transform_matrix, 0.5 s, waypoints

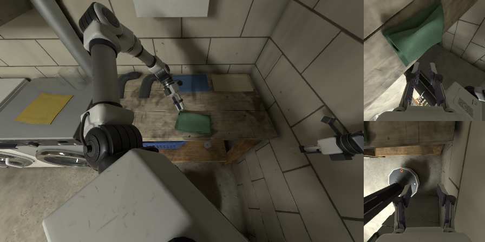R 585 -184 1040, 0 26 -96, 72 -67 -18, 60. L 432 380 984, -10 -73 -68, 28 -67 68, 21. Camera 107 51 1550, 39 38 -84, 70 -72 0
right matrix: 0.697 0.717 0.000 0.585 0.692 -0.672 0.262 -0.184 0.188 -0.183 -0.965 1.040; gripper: 0.060
left matrix: 0.954 0.283 -0.101 0.432 0.122 -0.673 -0.729 0.380 -0.274 0.683 -0.677 0.984; gripper: 0.021

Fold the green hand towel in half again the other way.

right matrix: 0.697 0.718 0.001 0.584 0.692 -0.672 0.262 -0.184 0.189 -0.182 -0.965 1.040
left matrix: 0.803 0.580 -0.133 0.368 0.492 -0.773 -0.400 0.349 -0.335 0.256 -0.907 0.942; gripper: 0.014
